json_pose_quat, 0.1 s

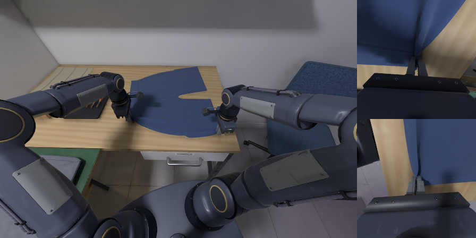R 307 -304 815, 1 0 -100, 98 -20 1, 4. L 511 93 816, 1 0 -100, -98 21 -1, 7. Base. Head -17 52. Camera 43 -23 1337, 59 -18 -79, -30 -96 0
{"right": {"position": [0.307, -0.304, 0.815], "rotation": [0.002, 0.775, 0.632, 0.003], "gripper": 0.004}, "left": {"position": [0.511, 0.093, 0.816], "rotation": [0.002, -0.629, 0.777, -0.004], "gripper": 0.007}, "base": [0.000, 0.000, 0.000], "head": [-0.300, 0.902]}

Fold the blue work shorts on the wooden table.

{"right": {"position": [0.304, -0.304, 0.825], "rotation": [0.000, 0.775, 0.632, 0.001], "gripper": 0.000}, "left": {"position": [0.508, 0.095, 0.824], "rotation": [0.000, -0.630, 0.777, 0.000], "gripper": 0.004}}
